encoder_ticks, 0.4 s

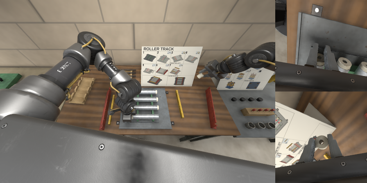R joints 96 50 -110 93 -46 -7 -18, 647 -342 173, 46 20 -86, -40 -82 -40, 31. L joints 85 6 -119 130 -70 -23 132, 306 103 49, 0 0 -100, 98 17 0, 16. Torso joints 819. Base. Head 10 57. Camera 119 12 661, 53 10 -84, 18 -98 0
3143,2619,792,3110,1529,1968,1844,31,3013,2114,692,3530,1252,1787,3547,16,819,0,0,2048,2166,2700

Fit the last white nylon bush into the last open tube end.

3133,2652,826,3233,1490,2021,2067,0,3007,2114,689,3524,1253,1781,3541,16,823,0,0,2048,2166,2699
